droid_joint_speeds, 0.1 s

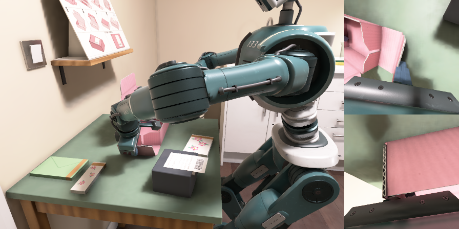R joints 73 40 -97 108 32 -64 77, 527 -125 803, 63 8 -77, -13 99 0, 15. L joints 93 50 -115 99 104 -44 47, 481 172 813, 12 -43 -89, -11 89 -44, 0. Torso joints 338. Base. Camera 187 785 1217, 23 -90 -37, -97 -24 -2

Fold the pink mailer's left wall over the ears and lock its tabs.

[0.00, 0.02, 0.00, 0.04, -0.02, -0.03, 0.02, 0.89, 0.28, 0.01, -0.03, 0.27, -0.26, -0.12, 0.47, 1.00, 0.000, 0.000, 0.000, 0.00]
